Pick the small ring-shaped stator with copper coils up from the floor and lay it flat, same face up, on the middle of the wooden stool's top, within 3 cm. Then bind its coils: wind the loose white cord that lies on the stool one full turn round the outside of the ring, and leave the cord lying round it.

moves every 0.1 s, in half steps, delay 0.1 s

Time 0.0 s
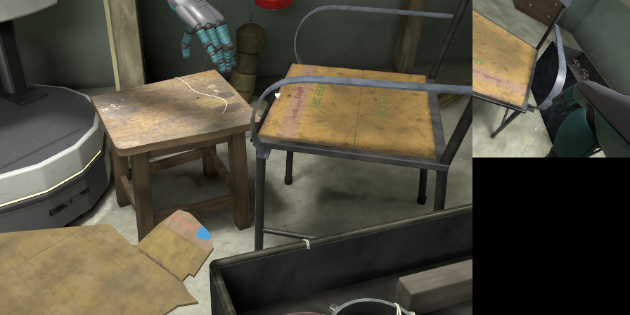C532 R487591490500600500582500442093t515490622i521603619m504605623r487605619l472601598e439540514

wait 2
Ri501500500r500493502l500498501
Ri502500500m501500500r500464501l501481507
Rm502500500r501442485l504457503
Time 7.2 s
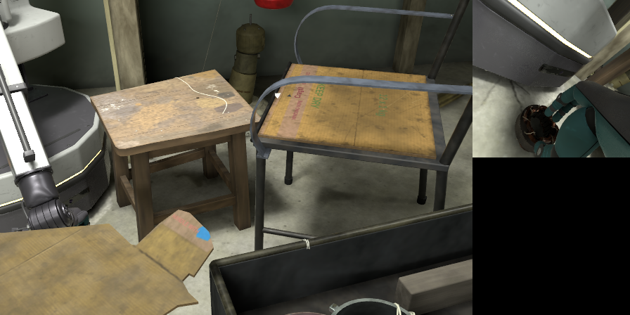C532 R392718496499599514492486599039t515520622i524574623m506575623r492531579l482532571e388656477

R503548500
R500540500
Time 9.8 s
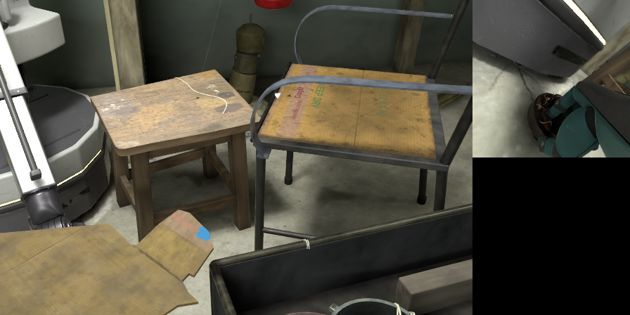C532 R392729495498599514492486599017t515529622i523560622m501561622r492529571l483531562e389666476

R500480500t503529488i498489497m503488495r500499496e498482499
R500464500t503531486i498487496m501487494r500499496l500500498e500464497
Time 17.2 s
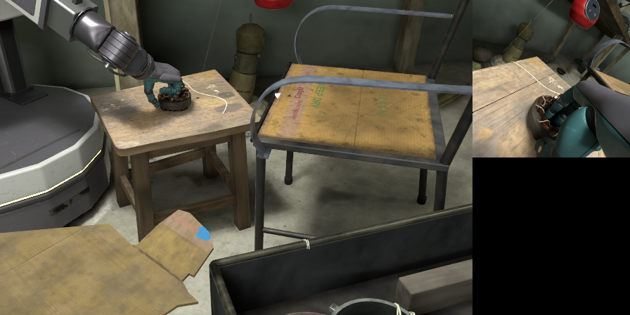C532 R454638544499598521573486566034t516522622i523572623m502571623r492529569l482531561e416583522

R498474499r500501503l500501502
R500458500m502500500r500501503l500501502
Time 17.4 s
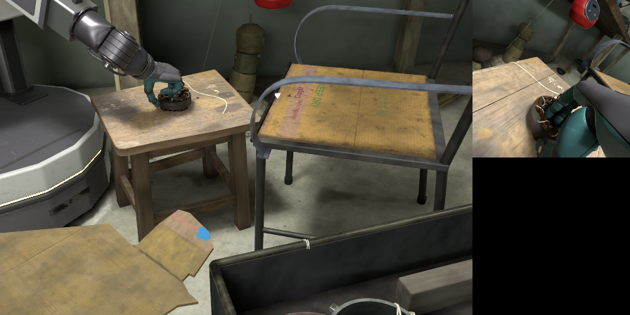C532 R454638544499598521573486566033t515523622i523571623m504571622r491530574l482531565e416582522

R500446500r500501503l500501505
R501446498
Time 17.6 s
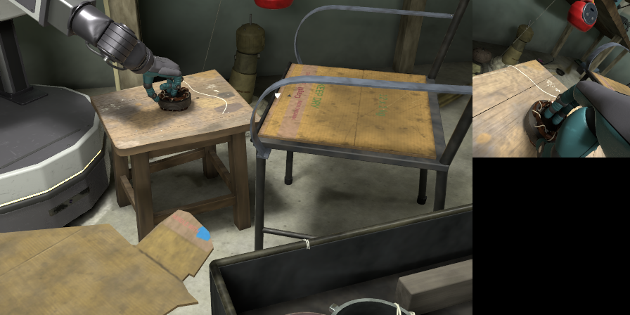C532 R454632544499598521573486566032t515524622i523571623m506571622r492531576l482532567e416576522

R501456498
R498472499
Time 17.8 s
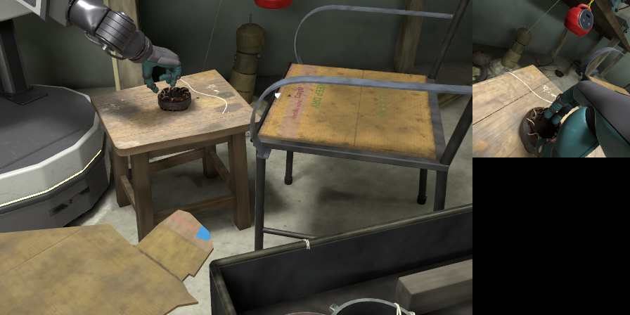C532 R454627544500598521573486566032t515524622i524571623m506571622r491531577l482532569e415573522

hold
hold
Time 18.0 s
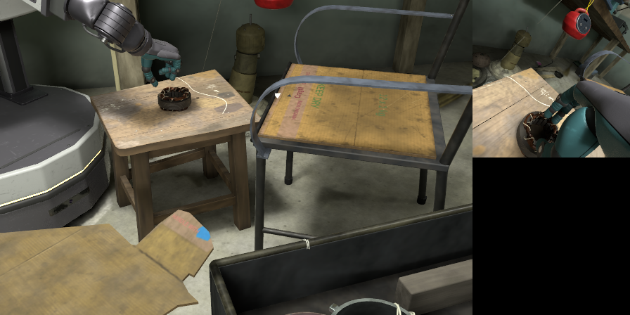C532 R453624544499598521573486567032t515524622i524571623m506571622r491531578l482532570e415570523

Rt503501500i498498500m498498500r500496499l501498499
Rt503503501i497494500m497493501r500495492l502497494
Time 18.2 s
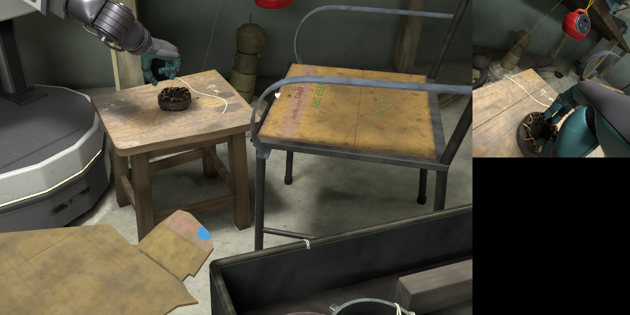C532 R453623544499598521573486566032t515524622i524571623m506571622r491531578l482532570e415570523

Rm499485494r500496491
Ri499498500m500485494r500498492
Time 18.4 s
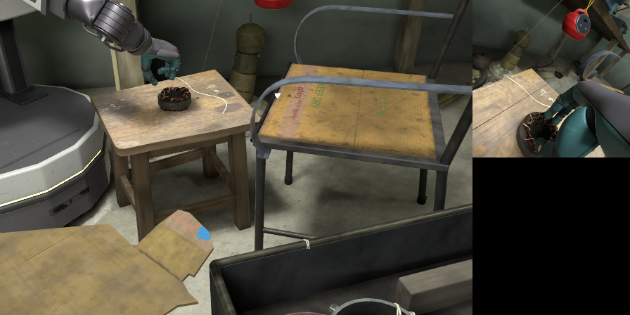C532 R453624544499598521573486566029t517525622i522569623m504568623r492528576l482531568e415570522

Rt500501500m501485493r500499496
Rm501486492
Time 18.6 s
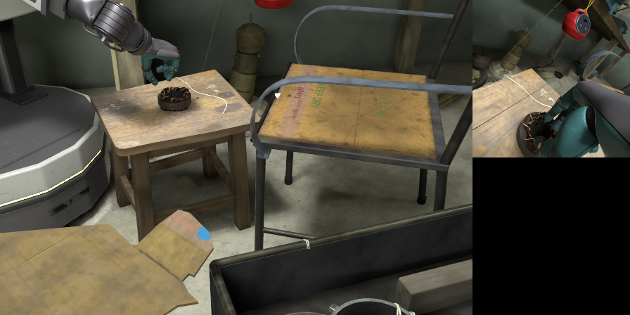C532 R453624544499598521573486566020t518526622i521566623m504557618r492527571l483529563e415570522

Rm500487491
Rm500488490
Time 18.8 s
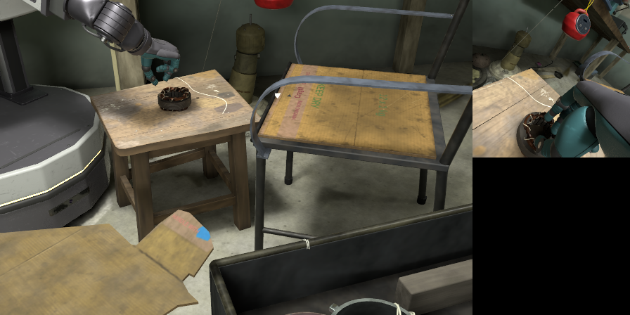C532 R453624544499598521573486566016t518527622i521566623m506549615r492526570l483529563e415570522

Rm499489489
Rm501489489
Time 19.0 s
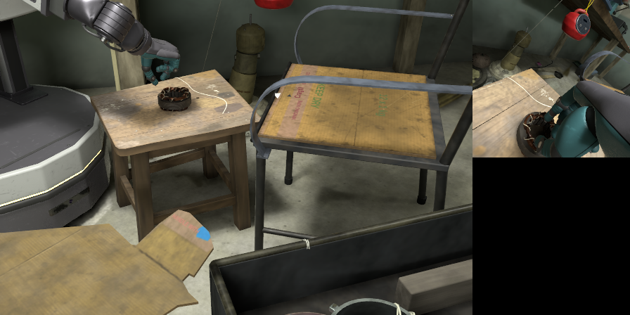C532 R453624544499598521573486566012t518527622i521566623m505541608r492526570l483529563e415570522

Rm500490488
Rm501493489
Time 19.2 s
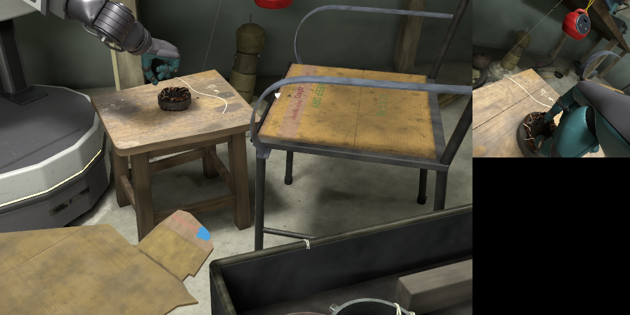C532 R453624544499598521573486566008t518527622i521566623m505534601r492526570l483529563e415570522

R502500504m500496492
R501502527497502500500m500498493
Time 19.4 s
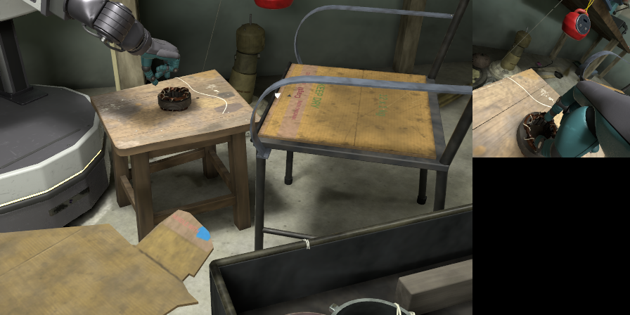C532 R453624544499598521573486566006t518527622i521567623m505528594r492526570l483529563e415570522

R500506556493504503500m500499494
R502508584493500510500m500500495
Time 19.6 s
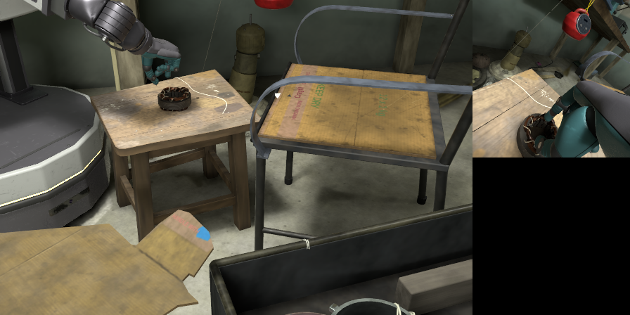C532 R454624546499598520574487566005t518527622i521567623m505527590r492526570l483529563e415570525

R504510603493496517500m500501495
R504512610488496521500m500501495
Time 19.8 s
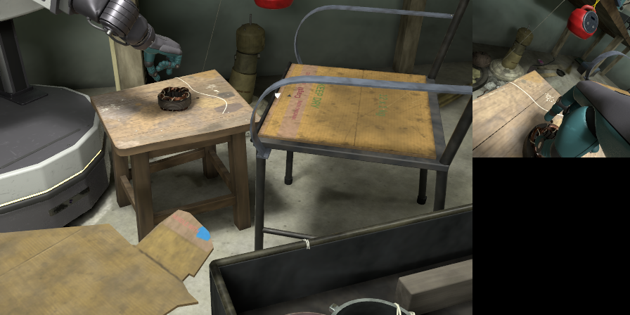C532 R454625555496598517574491566005t518527622i521567623m505526586r492526570l483529563e416570533

R504510610482500522500m500501495
R503508607476506517500m500501495
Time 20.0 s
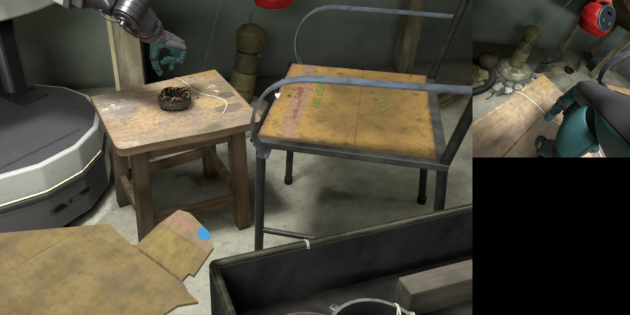C532 R454626567488598513574501568005t518527622i521567623m505527582r492526570l483529563e419569544

R503508600469510513500m500501495
R501510589468514507500m500501495
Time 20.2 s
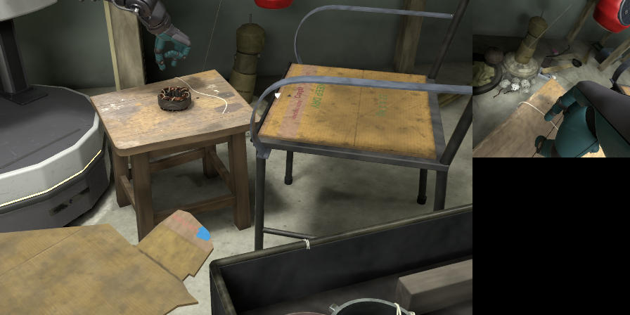C532 R454627578480598504574512566005t518527622i521567623m505528579r492526570l483529563e422567557

R499514578468516500500
R499528565470516491500
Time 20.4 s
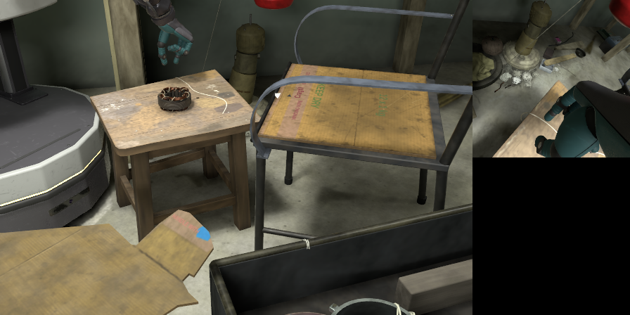C532 R454629588477597492577523560006t518527622i521567623m505528576r492526570l483529563e423566571

R499542550473516486500
R498544530480514483500
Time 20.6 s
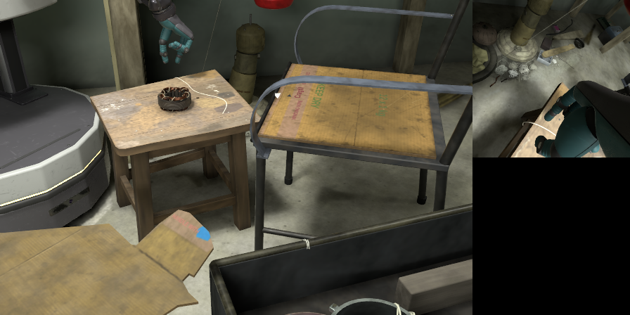C532 R454631595478596482581528552006t518527622i521567623m505529574r492526570l483529563e421567582

R497536515489510485500
R499520504494504491500
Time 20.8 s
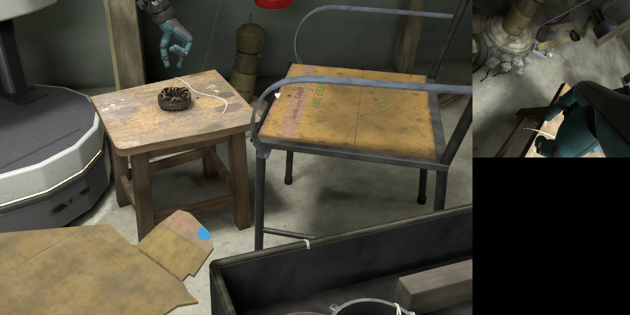C532 R454636598483595475585527545006t518527622i521567623m505529574r492526570l483529563e419571589

hold
hold
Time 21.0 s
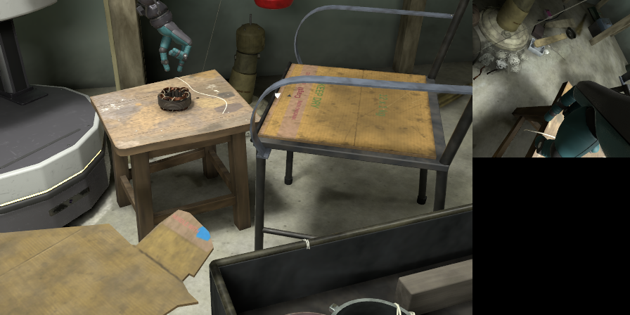C532 R454639599486595473587525542006t518527622i521567623m505529574r492526570l483529563e417574591

hold
hold
hold
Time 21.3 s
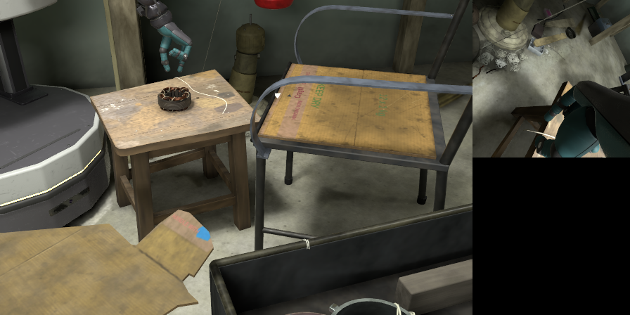C532 R454639599486595472587525542006t518527622i521567623m505529574r492526570l483529563e417574591

R500500497
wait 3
R491502499500502503500
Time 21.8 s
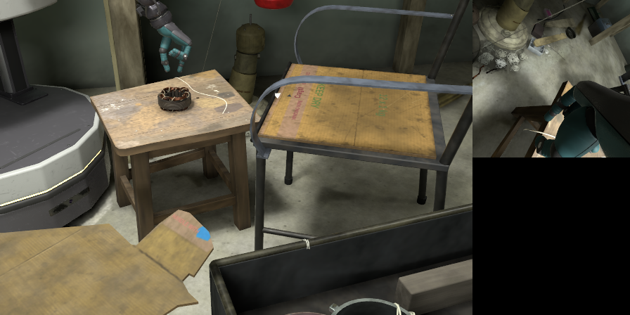C532 R454639599486595472587525542006t518527622i521567623m505529574r492526570l483529563e417574591

R484508499499502504500
R488522499500500500500
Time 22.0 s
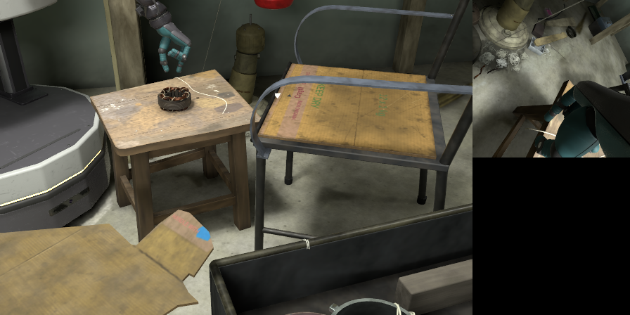C532 R453640599485595472587526542006t518527622i521567623m505529574r492526570l483529563e417574591

R496534499502500494500
R500538497502500490500
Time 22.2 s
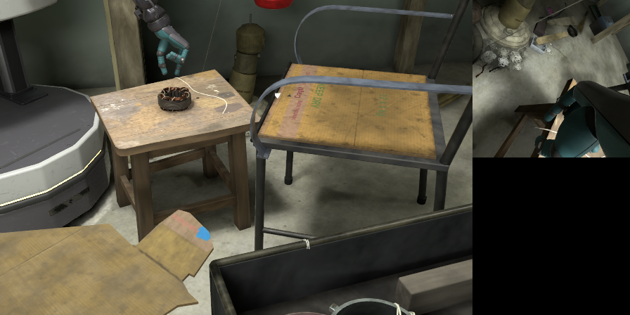C532 R452644599486595473587525542006t518527622i521567623m505529574r492526570l483529563e415578591

R500534493504500491500
R504522491503498492500
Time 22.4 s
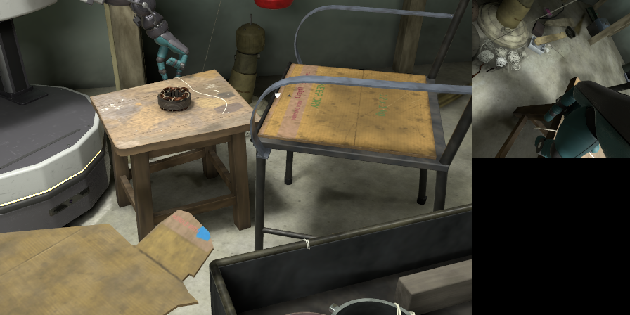C532 R452647599489596473588522542006t518527622i521567623m505529574r492526570l483529563e414580591

R505512489502498494500
R503504492502500497500
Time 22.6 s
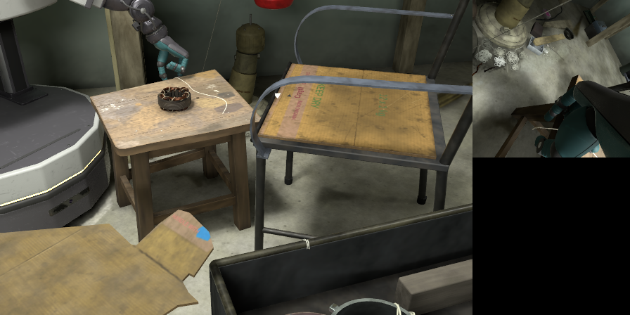C532 R453649597492596474588519543006t518527622i521567623m505529574r492526570l483529563e413583589

hold
hold
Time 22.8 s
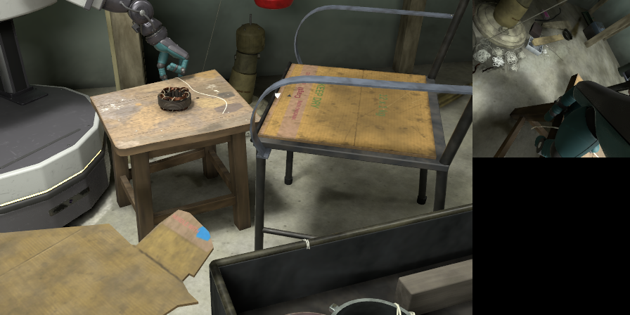C532 R453649597492596475589518543006t518527622i521567623m505529574r492526570l483529563e413583588

hold
hold
R500500500
hold
R500500500
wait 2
Rt500508500i500493499
Rt502524495i500484496
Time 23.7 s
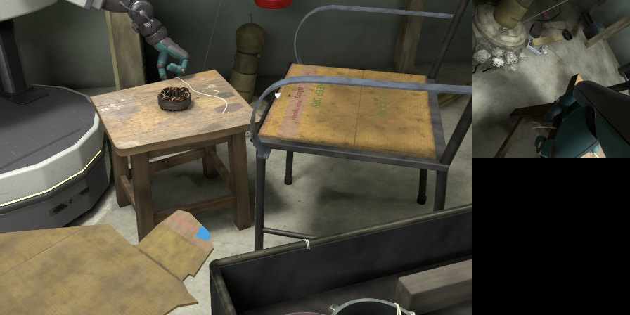C532 R453649597492596475589518543006t518527622i521566623m505529574r492526570l483529563e413583589

Ri500484496
Ri500486495
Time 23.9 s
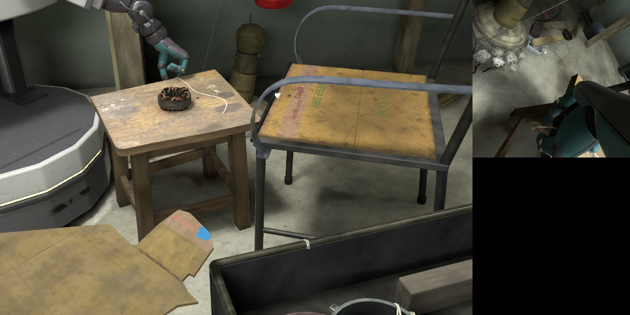C532 R453649597492596475589518543000t518535622i521559622m505529574r492526570l483529563e413583589

hold
Ri499490496
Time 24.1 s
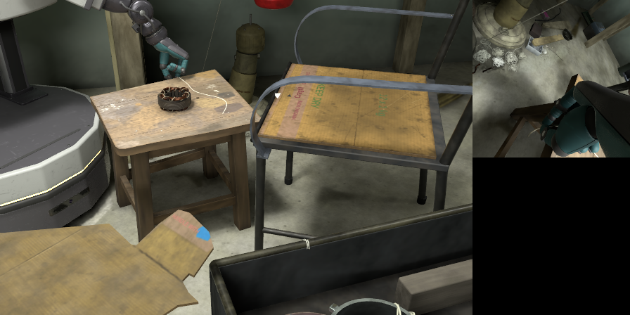C532 R453649597492596475589518543000t519543620i522554620m505529574r492526570l483529563e413583589

hold
hold
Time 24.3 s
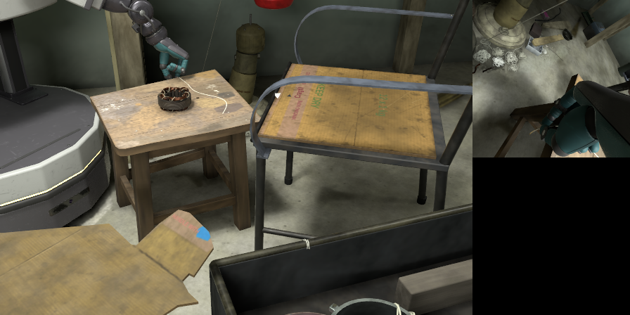C532 R453649597492596475589518543000t519543620i521554620m505529574r492526570l483529563e413583589

hold
hold
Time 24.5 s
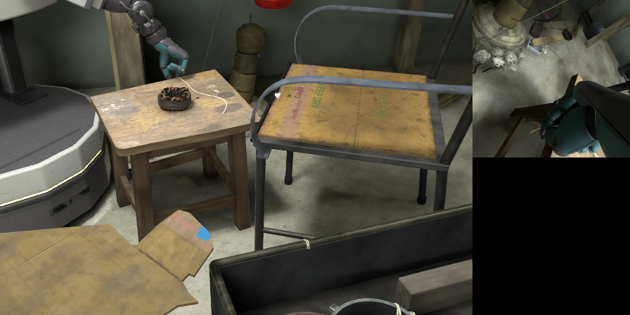C532 R453649597492596475589518543000t519543620i521554620m505529574r492526570l483529563e413583589

hold
hold
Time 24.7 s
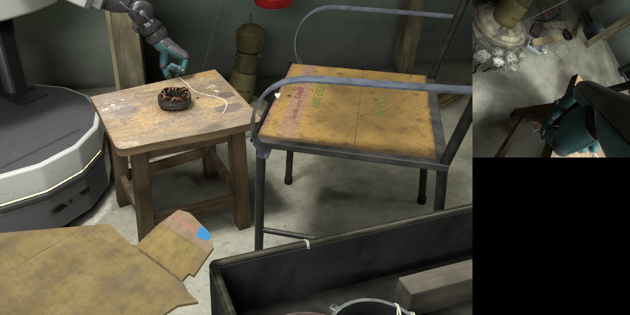C532 R453649597492596475589518543000t519543620i521554620m505529574r492526570l483529563e413583589

hold
R500496500
R500486500e498488499
R501470498e500470500
